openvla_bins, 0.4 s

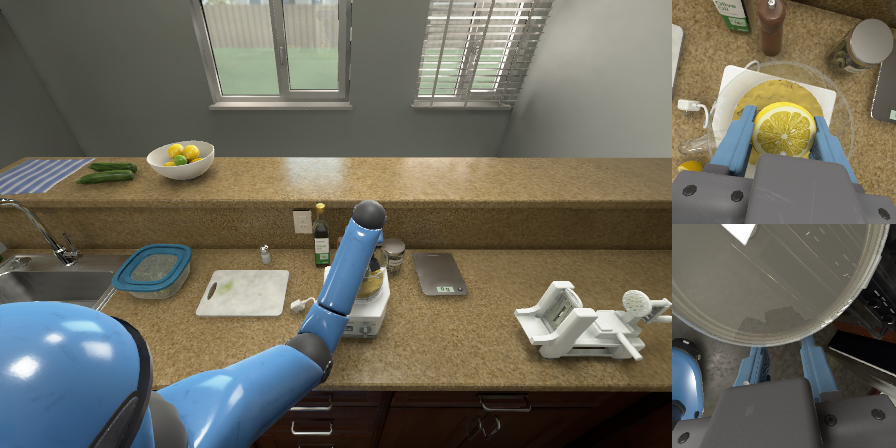R 638 626 225, 43 75 49, 68 9 -73, 33. L 72 76 839, -1 41 91, 100 -2 2, 54. Base. Head 25 38. Camera 1768, 0 -79 -62

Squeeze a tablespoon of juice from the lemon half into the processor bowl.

128 128 128 128 128 128 4 130 130 128 128 129 130 142 128 128 128 128 128
